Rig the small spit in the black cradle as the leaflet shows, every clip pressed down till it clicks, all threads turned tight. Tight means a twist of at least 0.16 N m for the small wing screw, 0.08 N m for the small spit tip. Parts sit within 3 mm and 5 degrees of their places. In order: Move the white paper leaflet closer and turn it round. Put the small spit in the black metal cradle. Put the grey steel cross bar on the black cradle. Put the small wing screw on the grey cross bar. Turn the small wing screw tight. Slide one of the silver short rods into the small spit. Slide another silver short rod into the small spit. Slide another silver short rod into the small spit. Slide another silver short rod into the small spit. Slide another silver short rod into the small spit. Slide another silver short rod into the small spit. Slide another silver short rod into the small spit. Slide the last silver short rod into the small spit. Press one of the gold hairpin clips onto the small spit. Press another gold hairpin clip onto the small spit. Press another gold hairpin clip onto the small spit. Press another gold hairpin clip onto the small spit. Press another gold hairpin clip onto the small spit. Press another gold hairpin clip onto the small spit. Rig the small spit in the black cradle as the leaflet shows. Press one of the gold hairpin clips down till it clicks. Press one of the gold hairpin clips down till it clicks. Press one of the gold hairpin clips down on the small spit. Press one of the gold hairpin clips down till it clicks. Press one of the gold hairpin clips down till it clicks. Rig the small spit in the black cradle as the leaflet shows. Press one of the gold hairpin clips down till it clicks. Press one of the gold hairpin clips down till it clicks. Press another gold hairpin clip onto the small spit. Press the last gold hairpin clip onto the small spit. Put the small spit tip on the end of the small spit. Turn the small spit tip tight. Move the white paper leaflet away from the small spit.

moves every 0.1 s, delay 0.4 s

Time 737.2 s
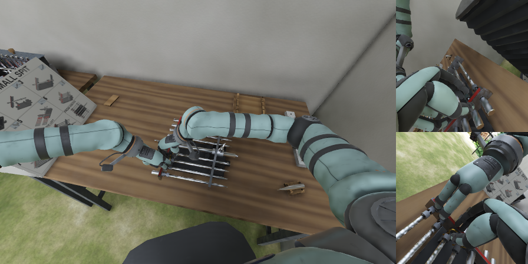C552 R478626320500600500401500510013t512527604i517552605m504552605e574582313 L471627310511598513403509521017t513476604i518446605m503446605e390558270

hold
hold
Lt500497500i500502500m500503500
Lt500495500i500504500m500505500
Lm500505500
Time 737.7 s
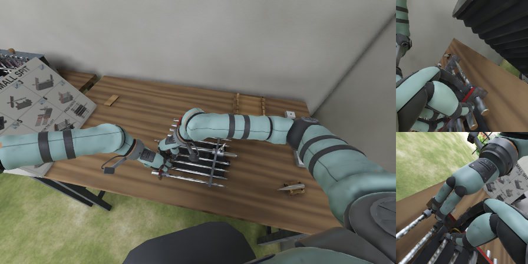C552 R478627320500600500401500510013t512527604i517552605m504552605e574583313 L471630309512598513403509521017t513476604i518446605m503446605e391560270

Lt500496500i500499500m500505500
Lt500496500m500505500
Lt500496500m500505500
Lt500500499i500501500m500501499
Lt501488495i499510497m500505497
Lt503475488i499519493m501510494
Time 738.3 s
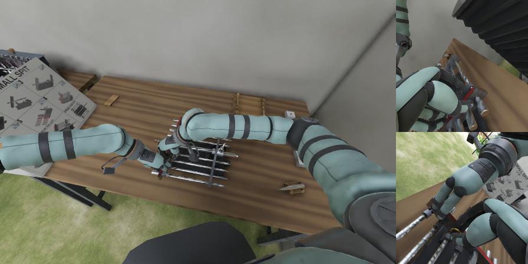C552 R478627320500600500401500510013t512527604i517552605m504552605e574583313 L471630309512598513403509521010t513471604i518447606m503451605e390560270

Lt505467482i499524489m501513493
hold
Li499525488
hold
Li501518492m501515492
hold
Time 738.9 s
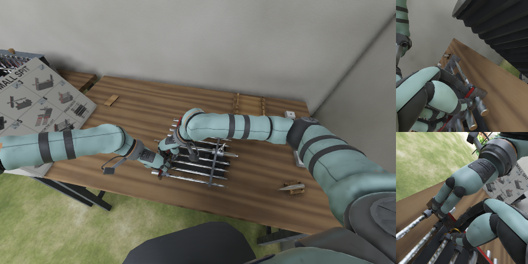C552 R478627320500600500401500510013t512527604i517552605m504552605e574583313 L471630309512598513403509521005t513468604i517447605m504453605e390560270

Rt500502500i500497500m500497500
R500499499t500505500i500495500m500495500
Ri500495500m500495500
R500499498t500504500i500494500m500495500
Rt500504500i500494500m500495500
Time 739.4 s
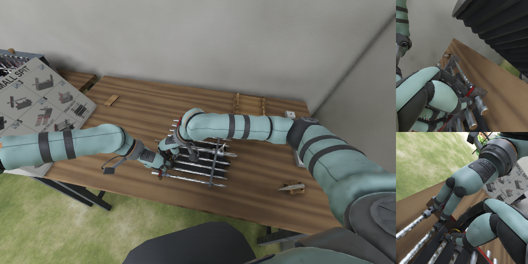C552 R478627320500600500401500510013t512527604i517552605m504552605e574583313 L471630309512598513403509521002t514467604i518453604m500453605e391560270

Rt500504500i500494500m500495500
Ri500498499m500499499
Rt502513495i499489495m500495497
R501500499t503526487i498482491m500491495 Lt503469482i498517491m504515492
Rt505534479i498476486m501488493
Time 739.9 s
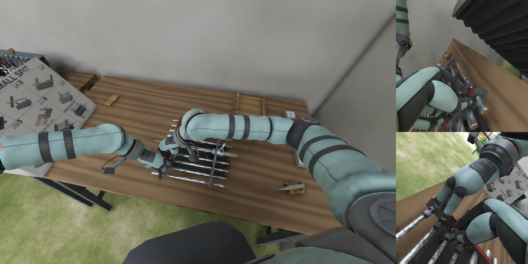C552 R478627320500600500401500510001t513532605i518545606m504546606e574583313 L471630309512598513403509521002t514467604i518453604m500453605e391560270

L500500499
R501498499t505534479i497475485m502487493
R500497500 L500501499
R500495500
R501494499 L500502499
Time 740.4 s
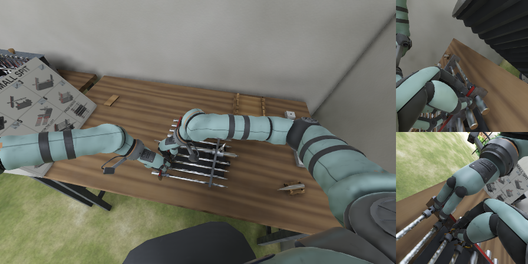C552 R478627320500600500401500510000t513534604i518543606m501544605e574583313 L471630309512598513403509521002t514467604i518453604m503453605e391560270

R500492499
R500491499
R500490499
R500489499
hold
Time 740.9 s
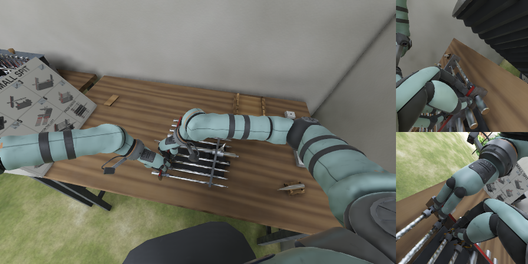C552 R478627320500600500401500510000t513534604i518543606m505544605e574583313 L471630309512598513403509521002t514467604i518453604m503453605e391560270

R501499499500500500500
hold
hold
hold
hold
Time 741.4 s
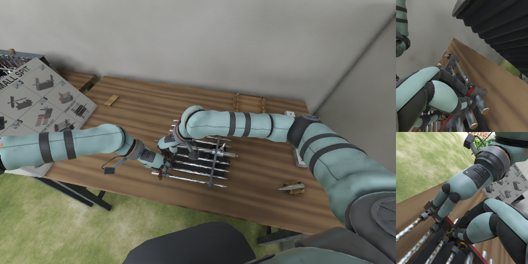C551 R477624320500600500401500510000t513534604i518543606m505544605e574581314 L471631310512598514403509521002t514467604i518453604m503453605e391561270

Rt504528484i497479489m499490494 Lt500475487i499514493m501512493
R500500500t503523489i498483492m499492495 L500501499t499481492i499510496m501510495
R500501500t502519492i498486494m500493497 L499500499t498485494i498508497m501508496
R500502499t502516494i498487495m502495498 L499499498t498488495i497506498m500507497
Rt501514495i498489496 Lt498490496i498505498m500506497
R500500499t501511496i498492497m500496498 Lt498492497i500503499
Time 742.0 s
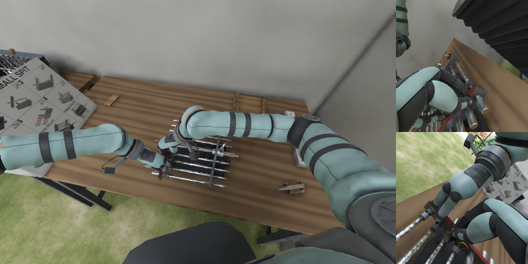C552 R477625320500600500401500510000t513534604i518543606m503544605e574581314 L471630310512598513403509521002t514467604i519453604m504453605e391561270

Rt500504498i500498499m500499499 Lt498493497m500506497
Rt500501500i501501500m500501500 Lt499494498i500502499m500507497
Rt500500499i501502500m500502500
Rt501500499i502506501m499502500 Lt499494498
Rt501499499i502507501m499503500 Lm500506497
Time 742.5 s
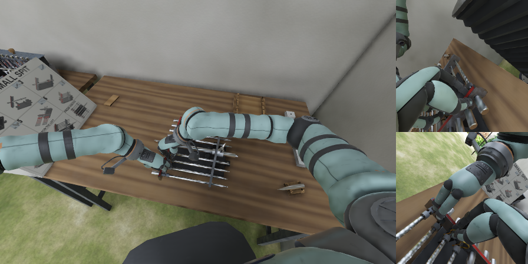C552 R477626320500600500401500510000t513532605i518542606m504544605e574582313 L471630309511598513403509521004t513468604i517451604m504452606e390560270

Rt501496500i501510500m500506500 Li500501500
Rt500494500i500511499m500506500
Rt500497500i499508499 Lt499495499
Ri499503499
Ri499500500
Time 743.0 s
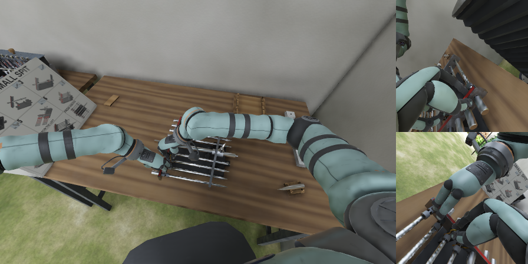C552 R477626320500600500401500510003t513530604i519545606m503547605e574582313 L471630309511598513403509521004t513468604i517451604m503452605e390560270

hold
hold
R501497499
R501494499
R501492501
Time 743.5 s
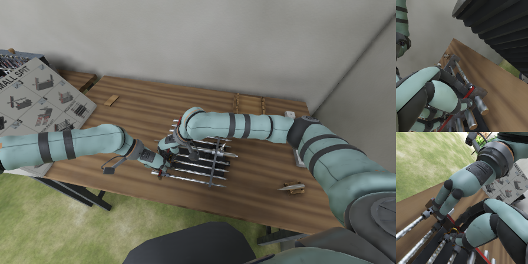C552 R477626320500600500401500510014t513526604i518553605m503552605e574582313 L471630309511598513403509521004t513469604i517451604m503452605e390560270

R501491504
R502493508
R503497511
R503499512
R502500511500499500500
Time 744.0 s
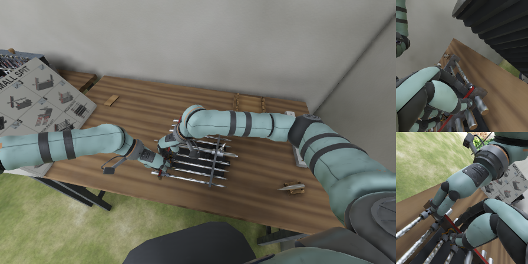C552 R478624321500600500401500510013t513526604i518552605m503552605e574581314 L471630309511598513403509521004t513469604i517451604m503452605e390560270

R502502506
R501503502
R500503500
R500502499
hold
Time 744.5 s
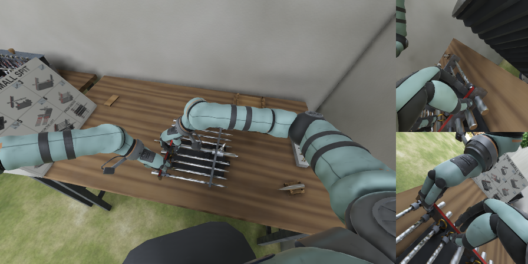C552 R479623327500600500400500510013t513526604i518552605m503552605e574579314 L471630309511598513403509521004t513469604i517451604m503452605e390560270

hold
Lt500494498m501505498
hold
Lt501491497i500504499m501506498
R500500499 Lt502481491i500511495m500510495
R500501499 Lt504470483i500518491m500514492
R500502499501500500500 Lt504469482i500518491m500515492
R500503499 Li500518491m501516492
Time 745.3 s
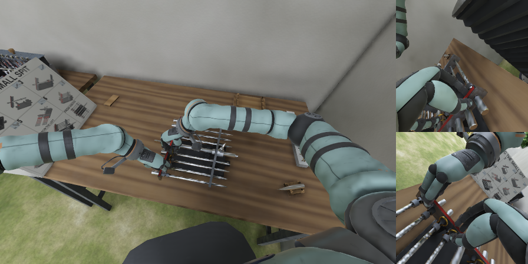C552 R479625327500600500400500509013t513526604i518552605m503552605e574580314 L471630309511598513403509521004t513468604i517451604m504452606e390560270

R500503499
R500502499 L501498499m498515492
hold
hold
hold
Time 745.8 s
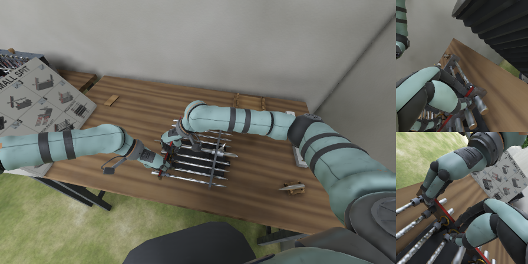C552 R479626327500600501400500509013t513526604i518552605m503552605e574581313 L471630309511598513403509521002t513467603i516452604m506452605e391560270

Rt500504500i500495500m500495500
Lt505469482
R500499499t500504500i500495500m500494500
Rt500504500i500494500m500494500
Rt500504500i500495500m500494500
Rt500504500i500495499
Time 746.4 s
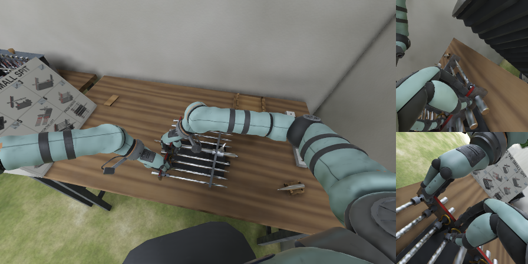C552 R479627327500600501400500509012t513527604i518552605m503551605e574581313 L471630309511598513403509521002t514467604i518453604m508453606e391560270

R501499499t499500500m500498499
Rt501513495i499490496m501494497
Rt503526487i498483492m501490494
Rt505534480i497477487m501486492 L500499499
L500500499t505469482m497516491
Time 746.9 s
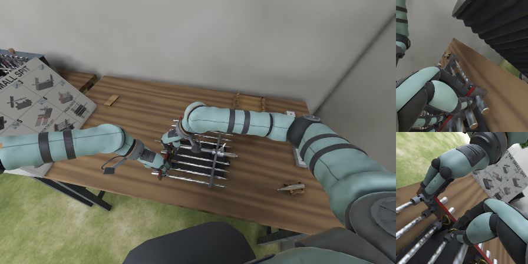C552 R479627327500600501400500509000t513531605i518544606m503544606e574581313 L471630309511598513403509521002t514467604i518453604m508453606e391560270

R500498499i498476487m502486492 L500501499
R500496499
R501494499
R501493499
R500491499
R500490499
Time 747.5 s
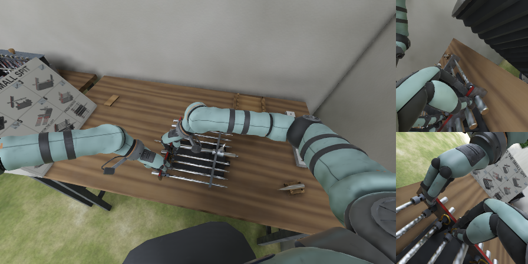C552 R479628327500600501400500509000t513534604i518543605m504543606e574581313 L471631309512598513403509521002t514467604i517453604m502453606e391560270

R501489499
hold
hold
hold
hold
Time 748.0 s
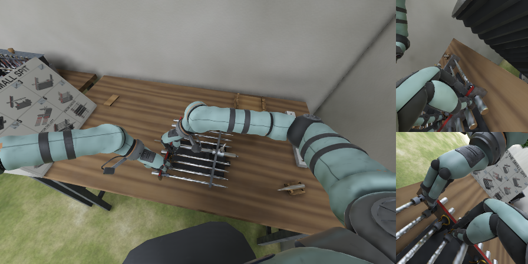C552 R479627327500600500400500509000t513534604i517543606m502543606e574581313 L471630309512598513403509521002t514467604i517453604m501453605e391560270

hold
R500499499
hold
R500499499
hold
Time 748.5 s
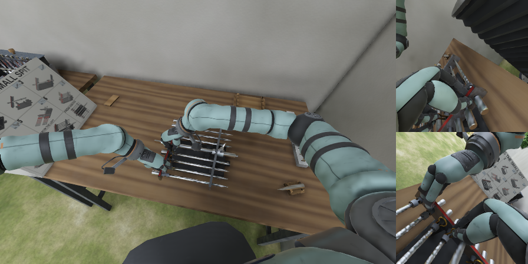C552 R479625328500600501400500509000t513534604i517543606m503542605e574580314 L471631309512598513403509521002t514467604i517453604m501453605e391561270

hold
R500499499t503527485i498480489m502490494 L500500499t503475487i500513494m503513492
R500500499t502521490i499484492m501493496 L500499499t502481492i500509496m503511494
R500501499t501517493i499487494m502494497 Lt502485494i500507498m503510495
R500501499t501515494i499489495m503496498 L500498499t501490496i500505498m501507496
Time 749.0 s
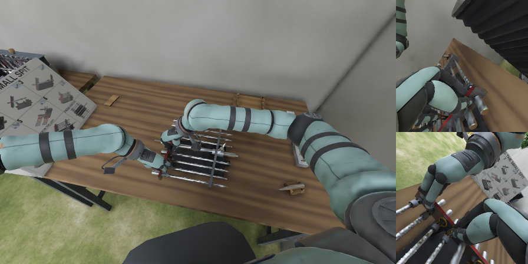C552 R479625327500600501400500509000t513534604i517543606m503542605e574580314 L471631309512598513403509521002t514467604i517453604m501453605e391561270

Rt500513495i499490496m502496498 Lt500496499i500502500m499503499
R501500499t500509496i499493497m500497498 Lt499500500i500500499m498500500
Rt500503499i499498499m499498499 Lt500501500i500499500m499499500
R500499499t500499500i501500500m499500500 Lt500501499i500499499m499498499
Rt500499500i500501500m500501500 Lt500502499i500498500m499498499
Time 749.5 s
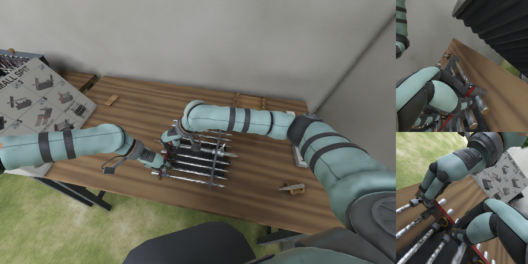C552 R479626327500600501400500509000t513533604i518543606m504543606e574580314 L471630309511598513403508521003t514468604i517452604m504452606e391560270

Rt500499500i500502500m500502500 Lt500506500i500495500m500494499
Rt500498500i500502500m500503500 Li500493501
Rt500495500i500507500m500507500 Li500495501m501496500
Rt500492500i500509500m500510500 Li500498501
Rt500495500 Li500501500m501500500
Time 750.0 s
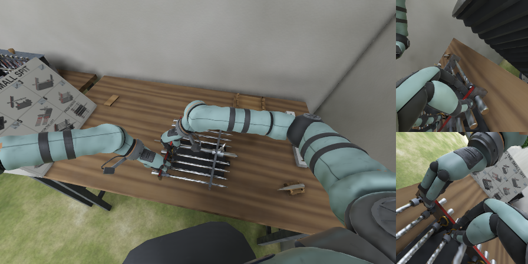C552 R479626327500600501400500509001t513531604i517545606m503544606e574581314 L471630309511598513403509521008t513470603i517449604m502449605e391560270

Li500502500
hold
Rm501500499 Lt499501500
hold
hold
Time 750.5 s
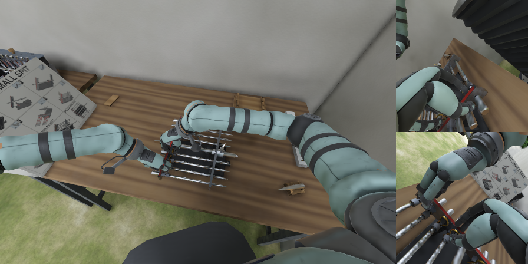C552 R479626327500600501400500509017t513524604i517554606m503554606e574581314 L471630309511598513403509521018t513475604i517444605m503445605e391560270

hold
R500497499 L500496499
R500494499 L500492499
R500492499500501499500 L500487498
R498491499500502498500 L498484497
R495492500500503497500 L491484493
R493494502499505496500 L484485490e488488489
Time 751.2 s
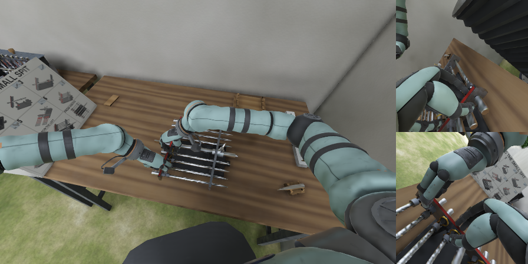C552 R479626327500600501400500509018t513524604i517555606m504554605e574580314 L471630309511598513403509521018t512476604i517446605m503445605e390560270

R492497502499505495500 L481487489500499500500
R493499501500504496500 L480489490501497499500
R497499501500503498500 L483492495502493497500
R499500499500501499500 L488495501503488496500
L491498506504485495500
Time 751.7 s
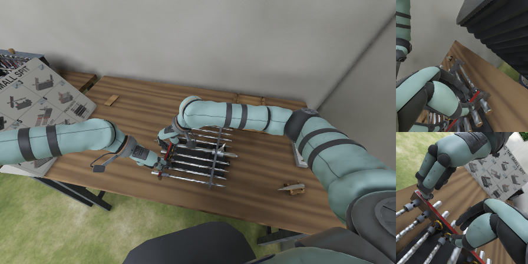C552 R477622328504600500401504515018t513524604i517555606m504554605e570577316 L467622307511598514403508521018t512476604i517446605m503445605e386554267

L492499508505483495500
L492499508506483494500
L492499508506483494500e495494491
L492499507505484495500e498488497
L494498506505485495500e497495495
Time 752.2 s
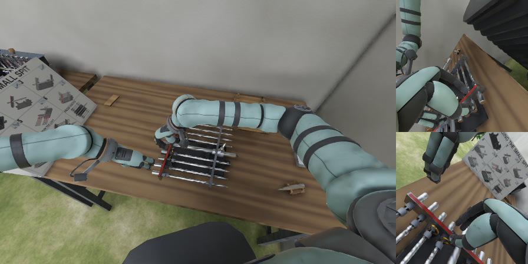C552 R475623329509600499402509519018t513524604i517555606m504554605e567576317 L458619306514597520401514504018t512476604i517446605m503445605e379552256

L496499506504485495500e493522484
L495499507505484494500e491547471
L492499508506483494500
L491499508506482495500
L492499509506482495500
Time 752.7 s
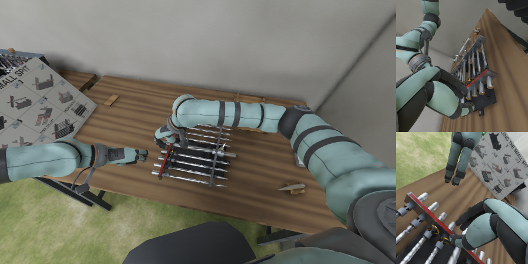C552 R475623329509600499402509519018t513524604i517555606m504554605e567576317 L453619312515592535407525475018t512476604i517446605m503445605e375549251

L492499509506482494500
L492499509506482494500
L492499509506481495500
L493500509506482495500
L493500509506482495500
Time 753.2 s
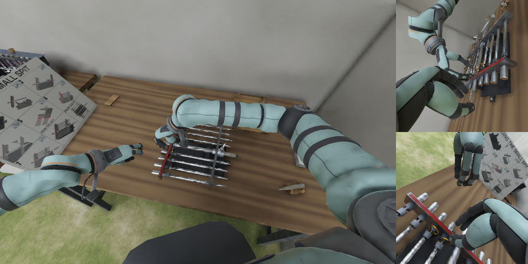C552 R475623329509600499402509519018t513524604i517555606m504554605e567576317 L450619317512587547422538450018t512476604i517446605m503445605e374575235

L494499507505485496500
L496499504504490497500
L498499502502494499500
L500499501501497500500
hold
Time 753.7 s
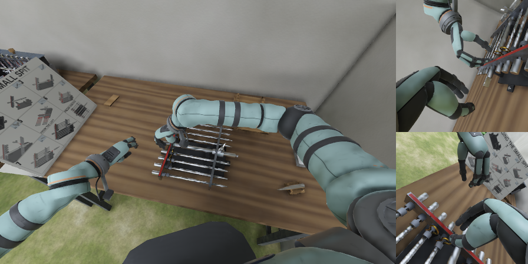C552 R475623329509600499402509519018t513524604i517555606m504554605e567576317 L445619322504581559447552432018t512476604i517446605m503445605e385599223

hold
hold
hold
hold
R502498500
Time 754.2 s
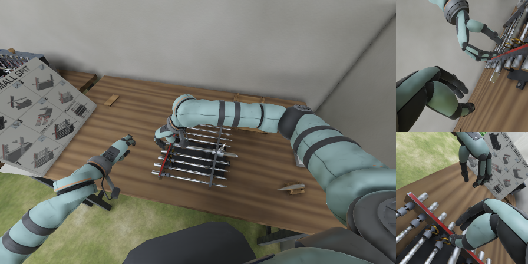C552 R475623329509600499402509519018t513524604i517555606m504554605e567576317 L443619324500579562456556429018t512476604i517446605m503445605e391606220

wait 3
R501500498
R501501498
R501501499
R501502499
hold
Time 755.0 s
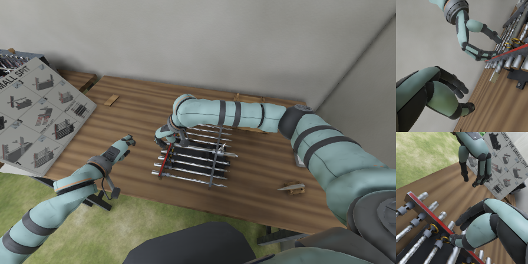C552 R475623329509600499402509519018t513524604i517555606m504554605e567576317 L443619324500579562456556429018t512476604i517446605m503445605e391606220

R500500499
R499500499
hold
R500499500
R500499500
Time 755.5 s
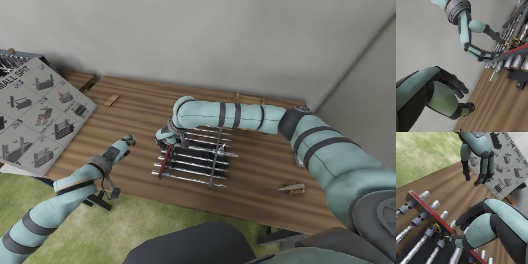C552 R475624329509600499402509519018t513524604i517555606m504554605e567577317 L443619324500579562456556429018t512476604i517446605m503445605e391606220

hold
hold
hold
R500499499
hold
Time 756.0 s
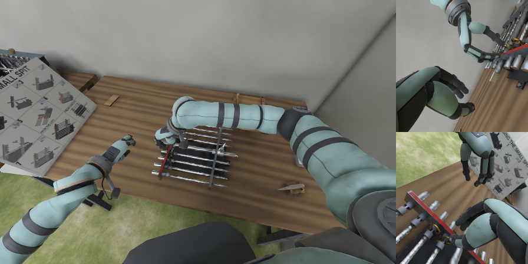C551 R475624329509600499402509519018t513524604i517555606m504554605e567577317 L443619324500579562456556429018t512476604i517446605m503445605e391606221

R500500500
R500501500
R500501499
Rt499500500
hold
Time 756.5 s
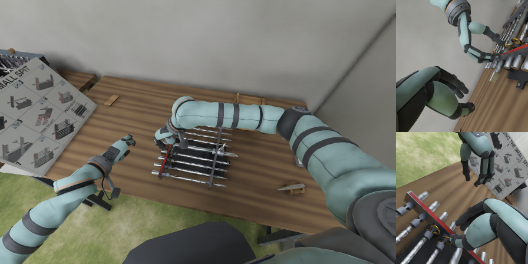C551 R475625329509600499402509519018t513524604i517555606m504554605e566577317 L443619324500579562456556429018t512476604i517446605m503445605e391606221

hold
hold
Rt501500501
hold
R501502499
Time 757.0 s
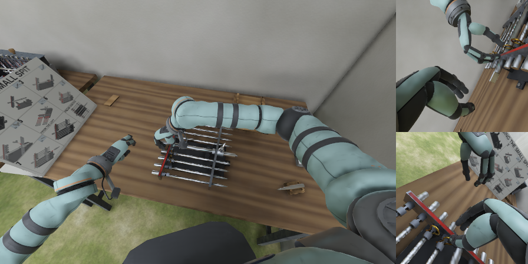C551 R474625329509600499402509519018t512524604i517555606m504554605e566577317 L443619324500579562456556429018t512476604i517446605m503445605e391606221

hold
R501503499
R501504500t501499500
hold
R501504499
hold
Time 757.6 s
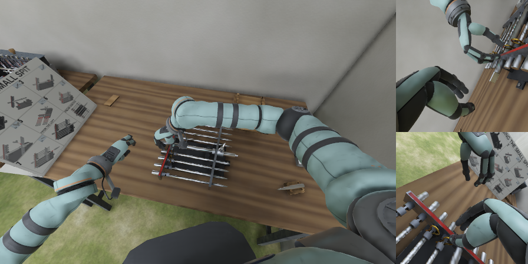C551 R474625329509600499402509519017t512524605i517555606m504554605e566577317 L443619324500578562456556429018t512476604i517446605m503445605e391606221

hold
Rt502499500
R502504498
Rt502498500
R503503498t502498501
R503503498
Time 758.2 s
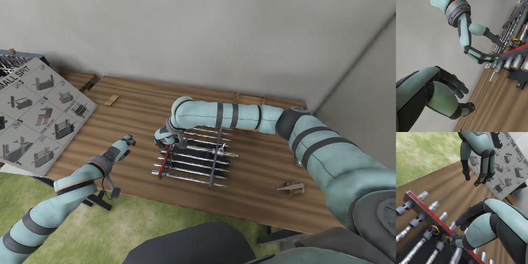C551 R474625329509600499402509519017t512524604i517555606m504554605e566577317 L443619324500578562456556429018t512476604i517446605m503445605e391606221

hold
Rt502497501
hold
Rt502496501
hold
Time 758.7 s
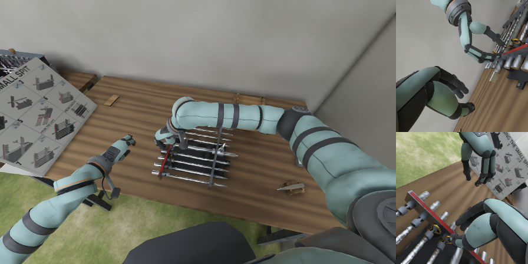C551 R475625329509600499402509519016t513525604i517555606m504554605e566577317 L443619324500578562456556429018t512476604i517446605m503445605e391606221

hold
hold
Rt501496502
hold
Rt500496502
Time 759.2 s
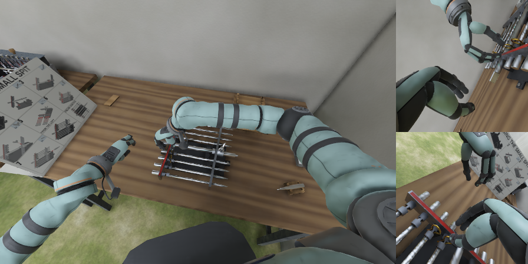C551 R475625329509600499402509519017t513525604i517555606m504554605e566577317 L443619324500578562456556429018t512476604i517446605m503445605e391606221

hold
Rt499495501
hold
R503504499t499495500
R504504499
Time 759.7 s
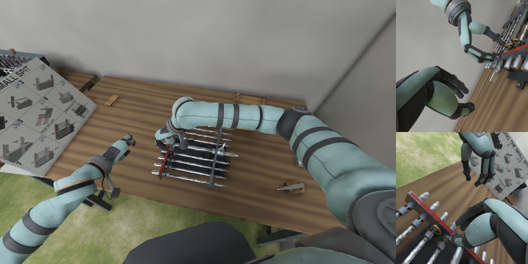C551 R475625329509600499402509519017t514525605i517555606m504554605e566577317 L443619324500578562456556429018t512476604i517446605m503445605e391606221

R504504500t499496500
Rt499498500
R502502500
Rt499501500
hold
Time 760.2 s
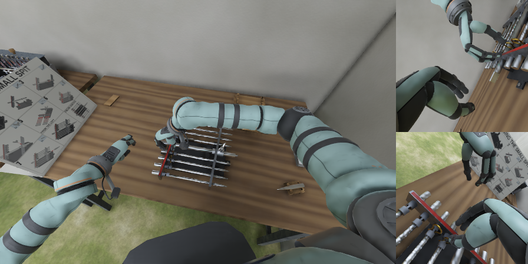C551 R475625329509600499402509519020t513522605i517555606m504554605e567577317 L443619324500578562456556429018t512476604i517446605m503445605e391606221

Rt498502500
hold
Rt498502500
Rt499502500
hold
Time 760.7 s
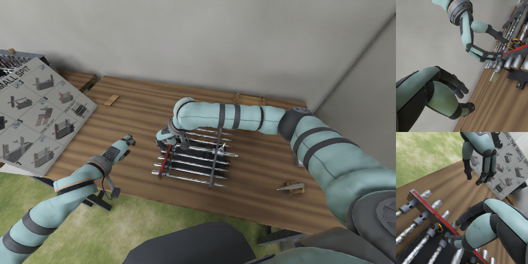C551 R476625329509600499402509519020t513521605i517555606m504554605e567578317 L443619324500578562456556429018t512476604i517446605m503445605e391606221

hold
Rt500502500
hold
hold
hold
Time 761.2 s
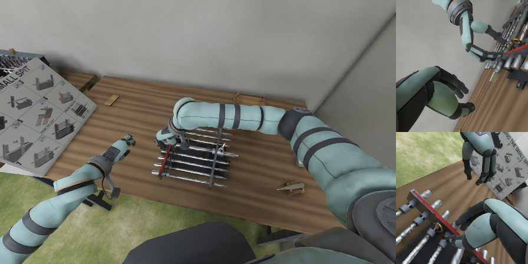C551 R475625329509600499402509519018t512523605i517555606m504554605e567578317 L443619324500578562456556429018t512476604i517446605m503445605e391606221

hold
hold
hold
R502499499t500499500
R502496499
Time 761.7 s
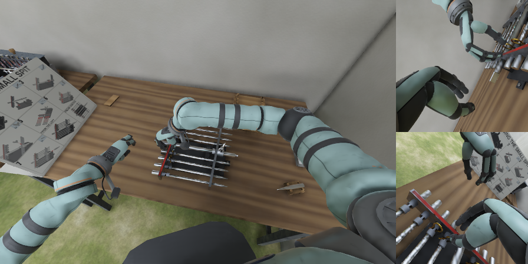C551 R475625329509600499402509519017t512525604i517555606m504554605e567578317 L443619324500578562456556429018t512476604i517446605m503445605e391606221

R501493500
R501490499500500502500
R505490497501499507500
R510492497502498512500
R513495497503497515500
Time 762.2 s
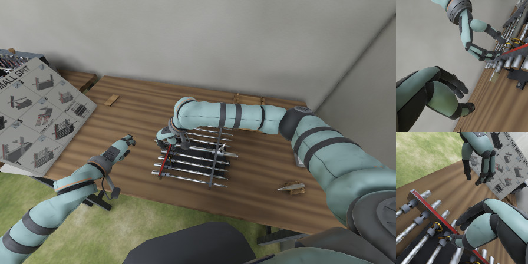C552 R476624329509600499402509519017t513524604i517555606m504554605e568577317 L443619324500579562456556429018t512476604i517446605m503445605e391606221

R514500497503497517500
R514504497502497518500
R513506497502497516500
R508506498502498510500
R503504499501500505500
